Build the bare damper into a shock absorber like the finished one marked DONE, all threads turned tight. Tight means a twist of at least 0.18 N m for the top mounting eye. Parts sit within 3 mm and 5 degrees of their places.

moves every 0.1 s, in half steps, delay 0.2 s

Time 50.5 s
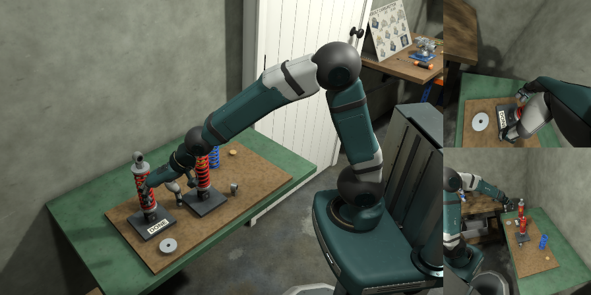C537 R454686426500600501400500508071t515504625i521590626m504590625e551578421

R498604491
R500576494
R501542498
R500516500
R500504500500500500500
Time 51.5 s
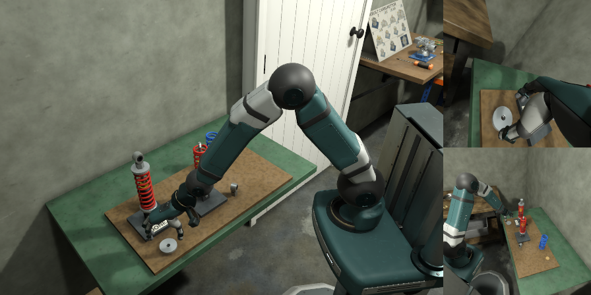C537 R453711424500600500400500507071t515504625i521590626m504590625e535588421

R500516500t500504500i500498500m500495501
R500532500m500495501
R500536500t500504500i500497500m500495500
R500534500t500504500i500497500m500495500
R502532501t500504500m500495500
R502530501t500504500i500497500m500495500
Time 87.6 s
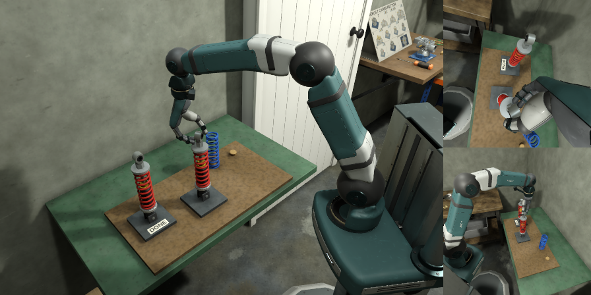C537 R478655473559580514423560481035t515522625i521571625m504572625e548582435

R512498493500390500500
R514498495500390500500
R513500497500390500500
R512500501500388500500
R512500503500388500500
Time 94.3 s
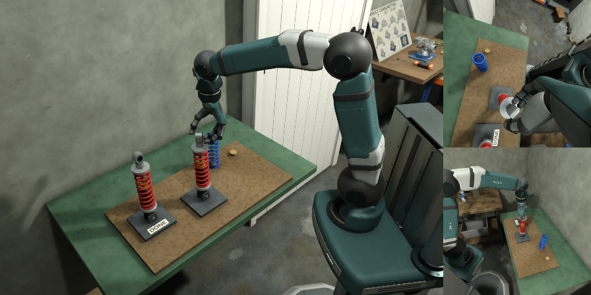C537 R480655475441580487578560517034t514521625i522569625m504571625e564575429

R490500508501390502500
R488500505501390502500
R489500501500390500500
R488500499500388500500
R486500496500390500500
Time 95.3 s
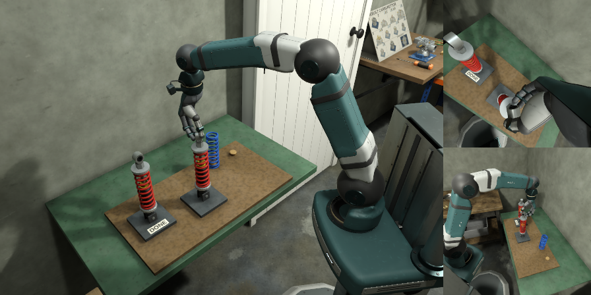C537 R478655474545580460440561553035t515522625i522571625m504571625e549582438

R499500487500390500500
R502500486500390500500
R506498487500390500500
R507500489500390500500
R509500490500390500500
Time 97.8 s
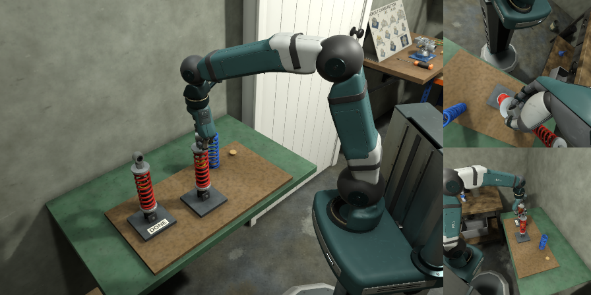C537 R480655473473580553537560429025t515526625i521565625m504568626e559576429

R493500496499558502500i500496499m501495499
R488500497501590502500
R486500498500606500500
R485502502500610500500
R486502505500610500500t501510497i499494498m500494498
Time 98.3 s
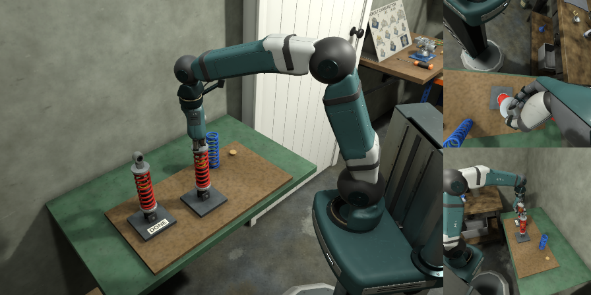C537 R480655473504580560495560420025t515527625i522565625m504568626e556578430

R488500507499610502500t500509498i499495499
R489500510499608502500i499496499m500495498
R491500512500608500500t500510498i499495499
R494500513500610500500t500511497
R494502515499610502500t500512497i499492498
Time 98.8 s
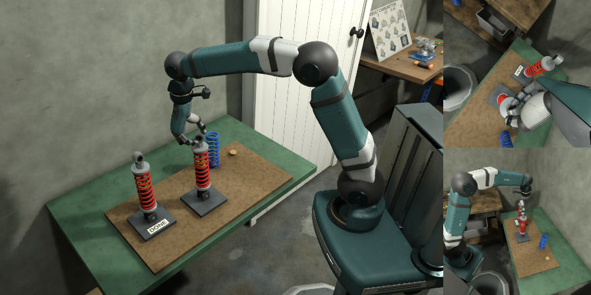C537 R478655473554580527429560464023t516527624i521565625m504566625e549581434

R498502516499610502500
R502500515500610500500m500499500
R504500516500610500500
R507500514500608500500
R511500511500608500500
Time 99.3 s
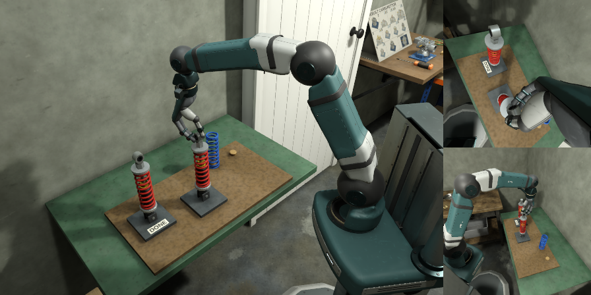C537 R478655474551580467433561544022t515527624i521565625m504564624e548582438

R512500509500608500500
R514500508500610500500
R515500504500610500500
R516502500500610500500
R517502498500610500500
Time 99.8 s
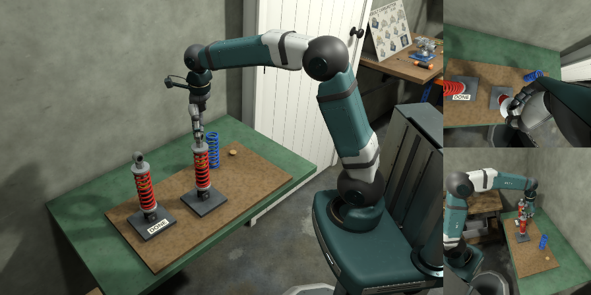C537 R478656475497580440504560580021t515527624i521564625m504564624e555579437

R516500494500610500500t501512497i500496499
R513500491498608499500
R511502489498608499500
R509502488498608499500t501510498i499497499
R506500485498610499500t501511497i499496498m500498499
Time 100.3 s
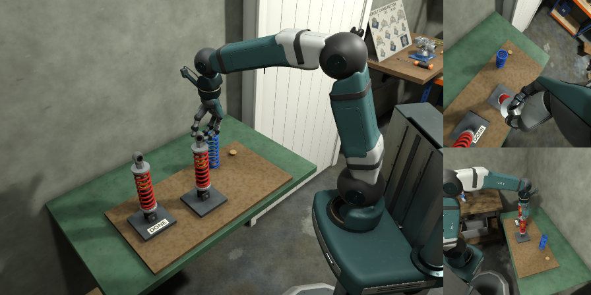C537 R479656475446580472570560537021t515528624i521563625m504565624e562576431

R502500486498602499500t501512497
R501502490500562500500
R502502494500522500500
hold
R501500498
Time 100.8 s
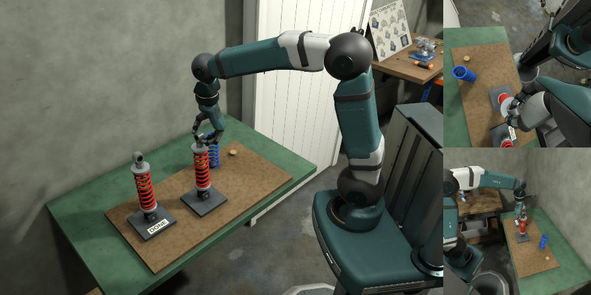C537 R480656475443580519575561475021t516528624i521563624m504564624e564575428

Rt500508498
R501500498500496500500t500503500i500499500m500499500
R501500498500494500500t500499500i500501500m500501500
R500500500500488500500t500497500i500503500m500503500
R499502502500476500500t500495500i500505500m500506500
R498500506500442500500t499495499i500507500
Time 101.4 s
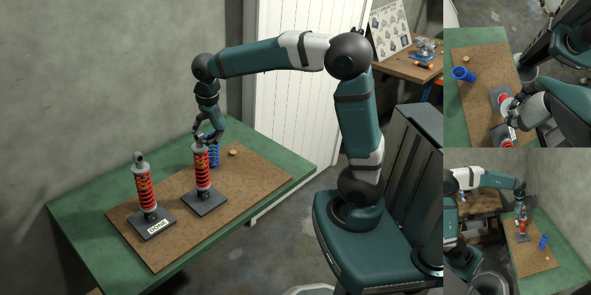C537 R480656475442580518576560477023t516526625i521564625m504565624e564575428

R497500510500410500500m500504501
R496500514500396500500t499499500i500503501
R494500513500392500500
R491500510500392500500
R490500506500392500500
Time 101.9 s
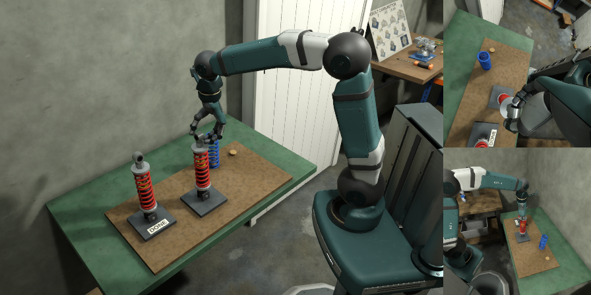C537 R480656475443580481576560524035t516521624i521572625m504571625e563575430

R488500505500392500500
R487500503502390501500
R487500501501390502500
R488500497500392500500
R489500493500392500500
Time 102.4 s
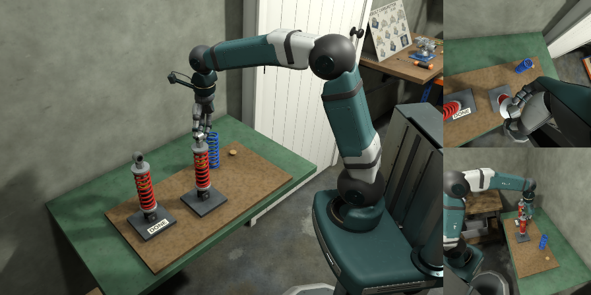C537 R478656475493580440510560579035t515522625i521572626m504571625e556579436

R489500493500392500500
R492500492500392500500
R493500488500392500500
R495500486500392500500
R499500487500392500500
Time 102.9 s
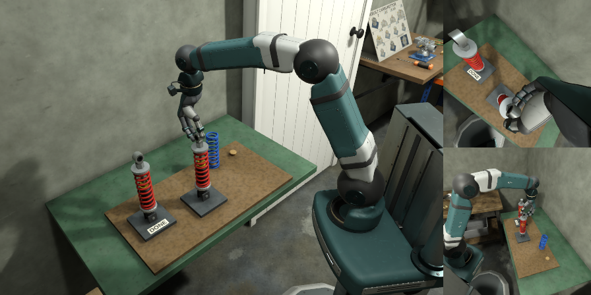C537 R478656474548580463437560549035t515521625i521572626m504571625e549582438

R501500488500394500500
R503498488500392500500
R507500489500392500500
R509500490500392500500
R510500492500392500500
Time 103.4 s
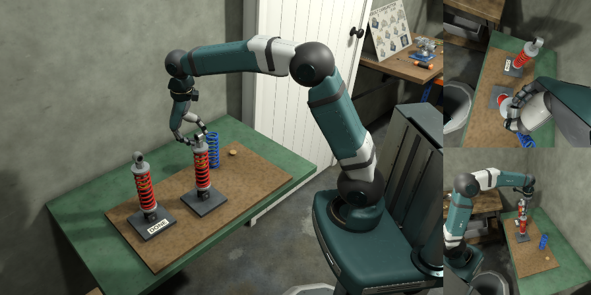C537 R478656473558580516423560479035t515521625i521572626m504571625e548582436

R512500495500392500500
R511500497500392500500
R513500499500392500500
R514500502500392500500
R513498506501392498500
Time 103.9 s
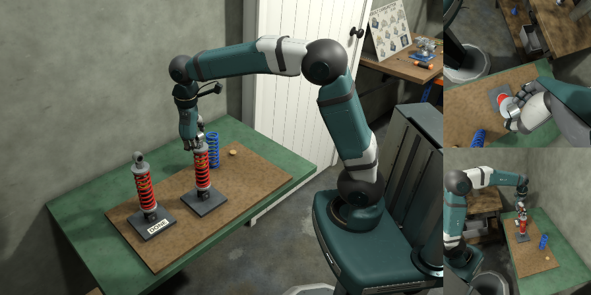C537 R479656473510580559486560421035t515521625i521572626m504571625e555578430

R511498507501394498500
R508500508500398500500
R505500505500428500500
R501500502500462500500
R499500502500484500500
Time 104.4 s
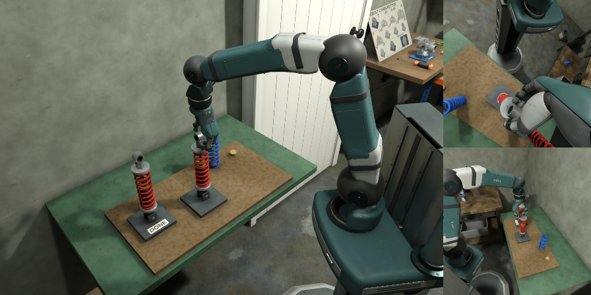C537 R480656474459580545553560441035t515521625i521572626m504571625e561576428

R499500502500494500500
hold
R500500500
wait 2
R501500498t500506500i500494500m500495500
R501498498
R501498498500502500500t500506500i500494500m500495500
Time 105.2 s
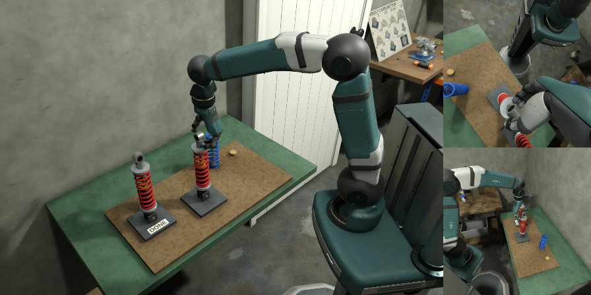C537 R480656474452580537563560452035t515521625i521572626m504571625e562575428

Rt500500499i500494500m500495500
Ri500499499m500495500
R500500500500502500500i500499499m500495500
Rt500506499i499493498m501499499
R498500499500502500500t502521495i499484496m501495498
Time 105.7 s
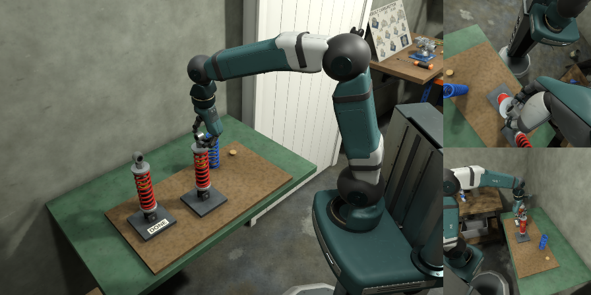C537 R480656474452580537563560451025t515524624i521566626m504563625e563575428

R498500499500508500500t503533488i499477491m501490495
R498500499500518500500t504536485i499474490m500488495
R497500497500534500500
R495498497500552500500
R492500492500576500500t503534485i495484493m501486494
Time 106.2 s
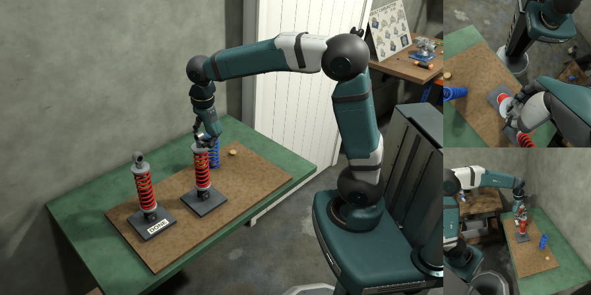C537 R480656474457580542557560444020t515527624i525562625m504563625e561576428

R488502491500596500500i495490495m502484493
R488502493501604502500
R485504496501606502500
R482504499501608502500
R482504506499606502500t502531486i498488494m503483492
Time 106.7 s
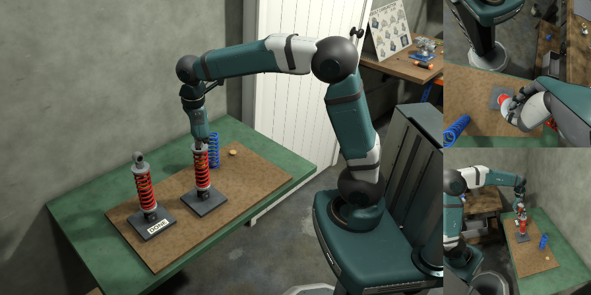C537 R480655473501580560499560420013t517531623i522555623m502564625e555578430

R483504508499606502500
R485504510499608502500
R486504513500606500500
R490504514500606500500
R493504517500608500500
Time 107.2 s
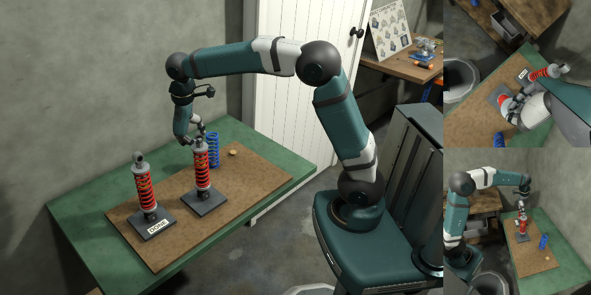C537 R479655473552580531431560459013t517531623i523554623m502564625e548582435

R497504518500608500500t500531486i497489495
R502504517500608500500
R506504518500608500500
R509504519498608499500m503482491
R512504516498606499500
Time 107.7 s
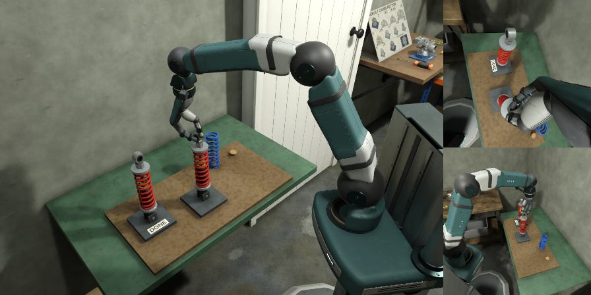C537 R477655473553580473429560537013t517531623i522555623m502564625e549582438

R513504512498598499500
R512504507499586498500t504531486i498485492m502486495
R514504504497574497500
R514506502499564498500
R515504500499554498500
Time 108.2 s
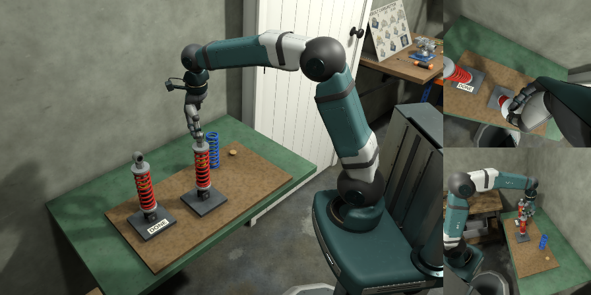C537 R477655475515580442479559578013t515532623i521555623m502566624e554580437

R513504497499548498500
R511504497499544498500
R511504497499540498500
R511504497498536499500
R509504496498534499500
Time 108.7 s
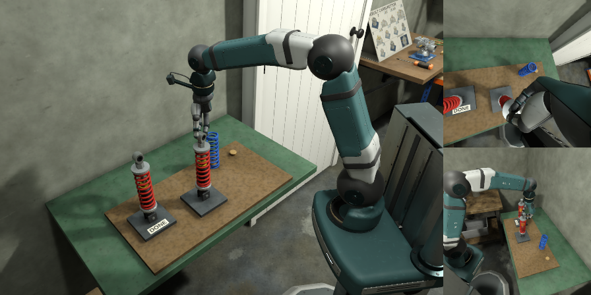C537 R478656475483580443522560577013t515531623i518553622m502566624e558578435

R509502496499530498500
R509502496499528498500
R509502496500530500500
R509502496500530500500
R510504494499526498500i502489495
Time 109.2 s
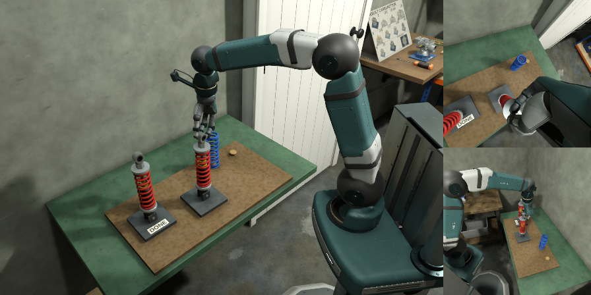C537 R478656475469580449541560568013t512530623i518552622m503566623e560577434

R507504496499524498500t509533485i502492497
R507504496498524499500
R510502494500524500500
R508502494498522499500
R507504496499520498500
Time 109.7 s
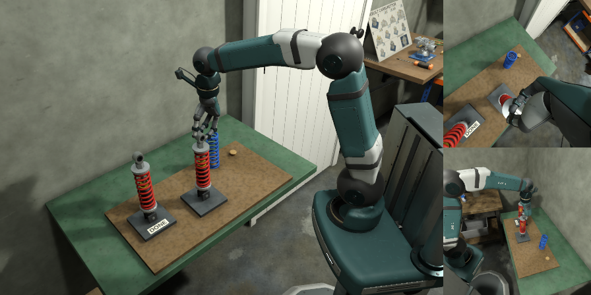C537 R479656475456580459558560555011t514530624i521544619m505567624e562576432

R505504495498518499500
R505504495500516500500
R505504495500514500500
R505504495500512500500t508533485i499499499m500483494
hold
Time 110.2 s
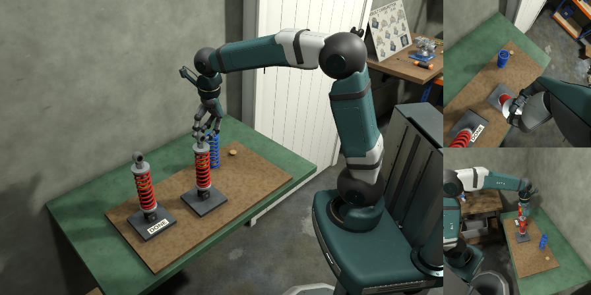C537 R479655475450580466566560545010t513530623i521543619m504567625e562576431

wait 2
Rt510534485
Rt508526491i500499500m500487496
Rt503509498i500499500m500495499
Rt500499500i500501500m500501500
Rt500497499i500504500m500504500
